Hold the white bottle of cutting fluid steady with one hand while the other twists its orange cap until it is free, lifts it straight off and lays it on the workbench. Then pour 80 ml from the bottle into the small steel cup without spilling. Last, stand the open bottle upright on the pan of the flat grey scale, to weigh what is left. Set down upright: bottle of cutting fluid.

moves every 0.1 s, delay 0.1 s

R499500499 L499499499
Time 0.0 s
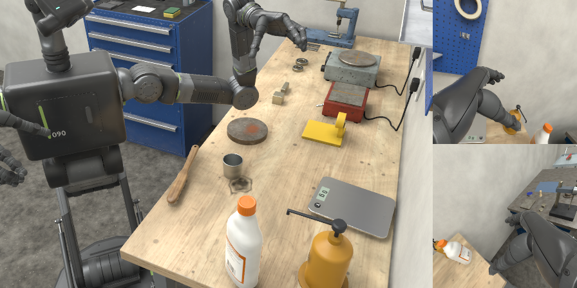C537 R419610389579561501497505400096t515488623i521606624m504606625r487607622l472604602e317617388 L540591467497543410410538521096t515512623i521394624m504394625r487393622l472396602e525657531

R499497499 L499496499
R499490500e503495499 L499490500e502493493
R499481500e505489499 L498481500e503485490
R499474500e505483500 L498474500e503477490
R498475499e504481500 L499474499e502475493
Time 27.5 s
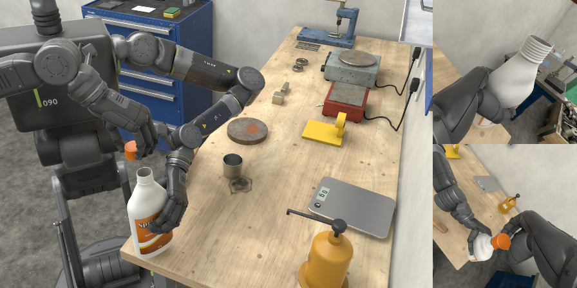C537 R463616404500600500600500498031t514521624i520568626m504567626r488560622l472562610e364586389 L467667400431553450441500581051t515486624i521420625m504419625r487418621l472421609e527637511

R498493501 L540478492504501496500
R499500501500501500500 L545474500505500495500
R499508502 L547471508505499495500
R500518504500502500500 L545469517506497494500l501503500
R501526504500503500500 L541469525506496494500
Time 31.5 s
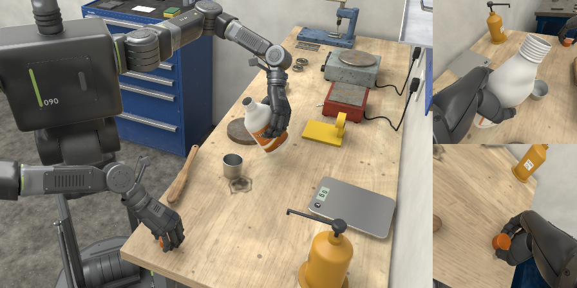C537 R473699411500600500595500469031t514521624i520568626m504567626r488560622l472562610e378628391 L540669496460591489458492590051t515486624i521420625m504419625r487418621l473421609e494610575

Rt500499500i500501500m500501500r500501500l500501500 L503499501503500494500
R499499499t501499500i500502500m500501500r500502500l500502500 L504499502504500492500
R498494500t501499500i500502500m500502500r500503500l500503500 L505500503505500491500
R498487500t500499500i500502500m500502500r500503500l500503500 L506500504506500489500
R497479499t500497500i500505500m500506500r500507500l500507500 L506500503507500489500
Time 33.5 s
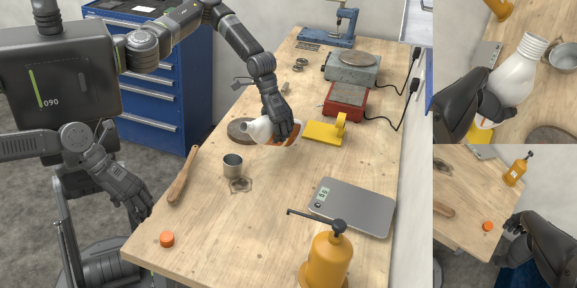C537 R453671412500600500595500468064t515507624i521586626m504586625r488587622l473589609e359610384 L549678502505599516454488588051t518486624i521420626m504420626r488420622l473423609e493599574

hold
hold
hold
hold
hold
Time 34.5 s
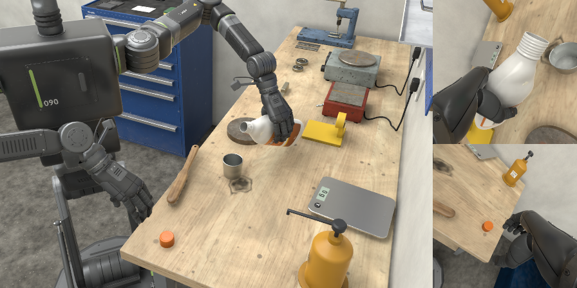C537 R453671412500600500595500468064t515507624i521586626m504586625r488587622l473589609e359610384 L549678502507598517454488588051t518486624i521420626m504420626r488420622l473423609e494599574

L498499498502501494500
L498499498502501495500
L498499498502501495500
L498499498503501496500
L498498498503500496500
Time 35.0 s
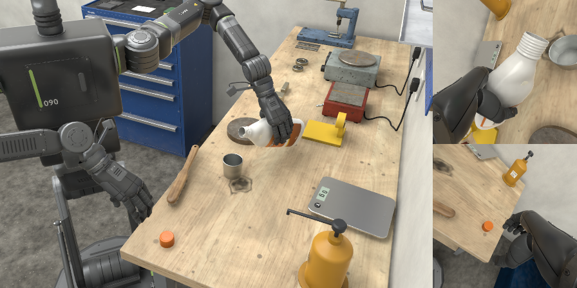C537 R453671412500600500595500468064t515507624i521586626m504586625r488587622l473589609e359610384 L549680501515597521454488588051t519486624i521420626m504420626r488420622l473423609e494599574

L499498499502500496500
L499498499502500496500
L498497499502500497500
L498497499
L498497499501500498500
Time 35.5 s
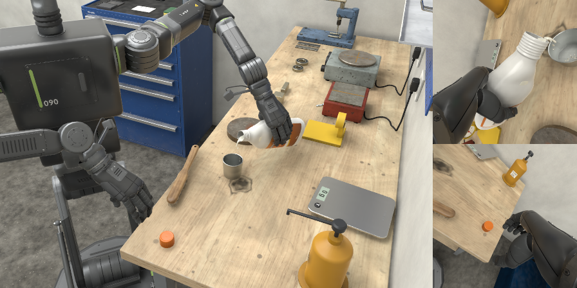C537 R453671412500600500595500468064t515507624i521586626m504586625r488587622l473589609e359610384 L550680501520595524454488588051t519486624i521420626m504420626r488420622l473423609e494600574

L499497499
hold
hold
hold
hold
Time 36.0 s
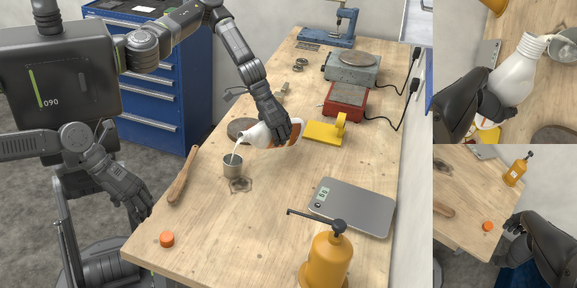C537 R453671412500600500595500468064t515507624i521586626m504586625r488587622l473589609e359610384 L550680501521595524454488588051t519486624i521419626m504420626r488420622l473423609e494600574

hold
hold
hold
hold
hold
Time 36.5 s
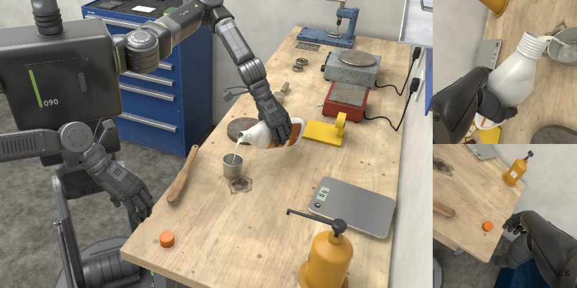C537 R453671412500600500595500468064t515507624i521586626m504586625r488587622l473589609e359610384 L550680501521595524454488588051t519486624i521419626m504420626r488420622l473423609e494600574

hold
L498497499501500499500
L498497499501500498500
L498497499501500498500
hold
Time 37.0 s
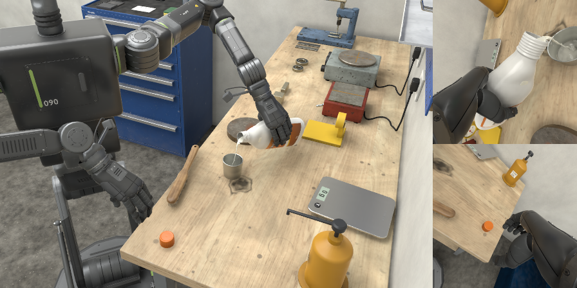C537 R453671412500600500595500468064t515507624i521586626m504586625r488587622l473589609e359610384 L550681501522594525454488588051t519486624i521419626m504420626r488420622l473423609e494600574

L499497499501500499500
hold
hold
hold
hold
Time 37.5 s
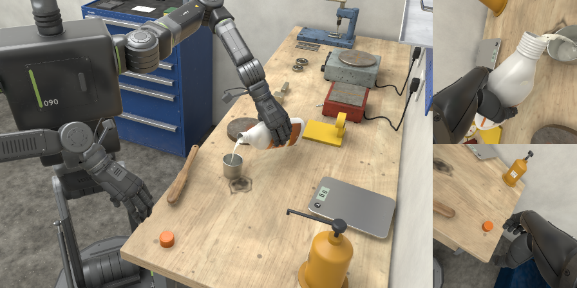C537 R453671412500600500595500468064t515507624i521586626m504586625r488587622l473589609e359610384 L550681501522594526453487588051t519486624i521419626m504420626r488420622l473423609e495600573

hold
hold
hold
hold
hold
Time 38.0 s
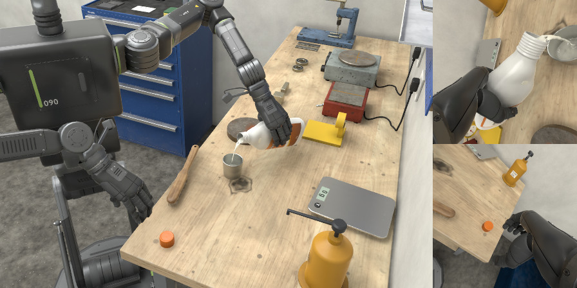C537 R453671412500600500595500468064t515507624i521586626m504586625r488587622l473589609e359610384 L550681501522594526453487588051t519486624i521419626m504420626r488420622l473423609e495600573

hold
hold
L498496499501500498500
hold
hold
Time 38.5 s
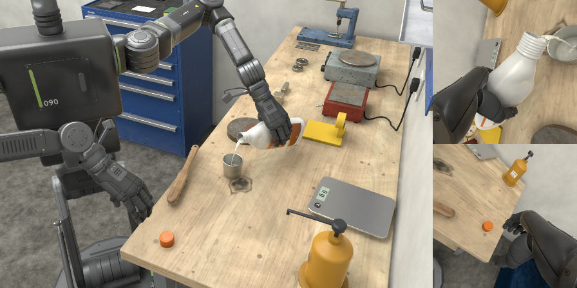C537 R453671412500600500595500468064t515507624i521586626m504586625r488587622l473589609e359610384 L550681501523594526453487588051t519486624i521419626m504420626r488420622l473423609e495600574

hold
hold
L499497499501500499500
hold
hold
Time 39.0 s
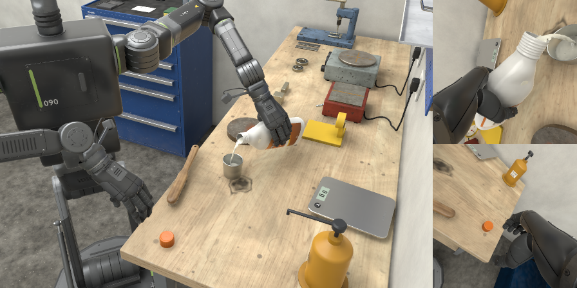C537 R453671412500600500595500468064t515507624i521586626m504586625r488587622l473589609e359610384 L550681501523594526453487587051t519486624i521419626m504420626r488420622l473423609e495601574

hold
L498496499500500499500
hold
hold
hold
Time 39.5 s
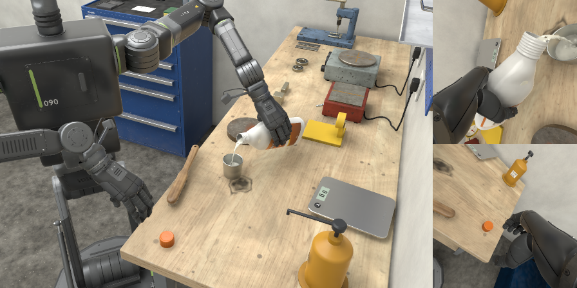C537 R453671412500600500595500468064t515507624i521586626m504586625r488587622l473589609e359610384 L550681501524593526453487588051t519486624i521419626m504420626r488420622l473423609e495601574

hold
hold
hold
hold
hold
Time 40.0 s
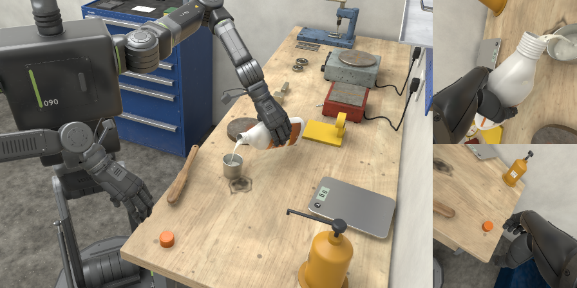C537 R453671412500600500595500468064t515507624i521586626m504586625r488587622l473589609e359610384 L550681501524593526453487587051t519486624i521419626m504420626r488420622l473423609e495601574

hold
hold
hold
hold
hold
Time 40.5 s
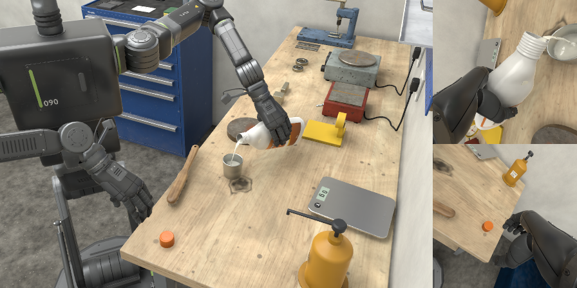C537 R453671412500600500595500468064t515507624i521586626m504586625r488587622l473589609e359610384 L550681501524593526453487587051t519486624i521419626m504420626r488420622l473423609e494601574

hold
hold
hold
hold
hold
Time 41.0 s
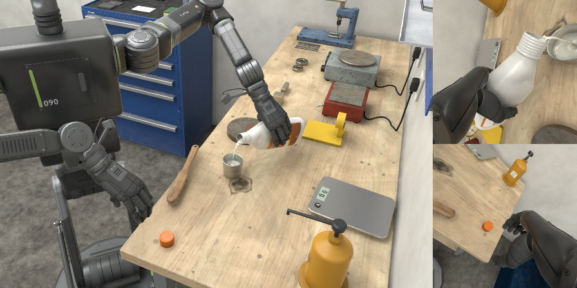C537 R453671412500600500595500468064t515507624i521586626m504586625r488587622l473589609e359610384 L550681501524593526453487587051t519486624i521419626m504420626r488420622l473423609e495601574

hold
hold
hold
hold
hold
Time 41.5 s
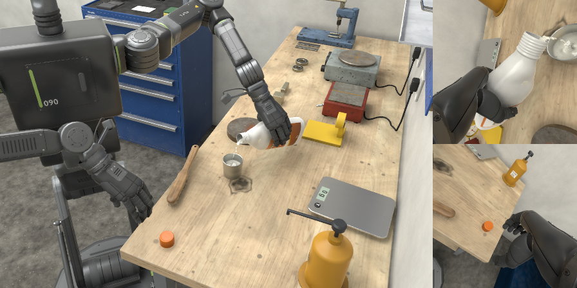C537 R453671412500600500595500468064t515507624i521586626m504586625r488587622l473589609e359610384 L550681501524593526453487587051t519486624i521419626m504420626r488420622l473423609e495601574

hold
hold
hold
hold
L499496499500500501500
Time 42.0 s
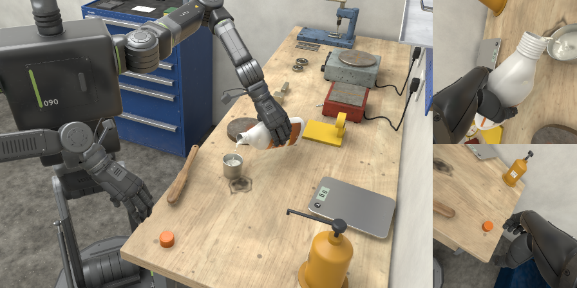C537 R453671412500600500595500468064t515507624i521586626m504586625r488587622l473589609e359610384 L550681501524593526453487587051t519486624i521419626m504420626r488420622l473423609e495601574

L499495499499500502500
L499494499498500504500
L499493499497500505500
L499493500496500506500
L499491500496500506500
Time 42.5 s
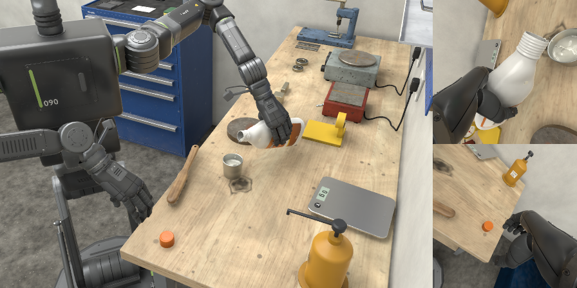C537 R453671412500600500595500468064t515507624i521586626m504586625r488587622l473589609e359610384 L550680501519595524454487588051t519486624i521419626m504420626r488420622l473423609e495599573

L498490499496500506500
L498490498496500506500
hold
hold
hold
